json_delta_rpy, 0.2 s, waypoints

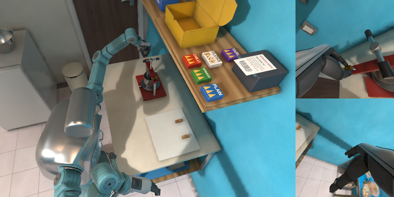R 471 -276 346, 0 0 -100, 100 0 0, 96, tips 15 -12 123, 21 106 124, 4 106 125. L 419 627 248, 0 0 -100, -72 -69 0, 6, tips 16 -32 124, 15 -61 125, 7 -44 63. Base. Camera 503 -443 1144, -4 61 -80, 100 7 1

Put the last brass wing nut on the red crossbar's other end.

{"right": {"position": {"x": 0.1, "y": 0.6, "z": -0.3}}, "left": {"position": {"x": 7.4, "y": 8.5, "z": -8.0}, "rotation": {"roll": 0.2, "pitch": -0.4, "yaw": 0.4}, "grip": 0.00, "thumb": {"thumb_x": 0.7, "thumb_y": -13.7, "thumb_z": -4.5}, "index": {"index_x": 2.0, "index_y": 13.2, "index_z": -4.5}, "middle": {"middle_x": -0.1, "middle_y": 0.0, "middle_z": -0.1}}, "base": {"forward": 0.1, "left": -0.1, "turn_left": 0.0}}
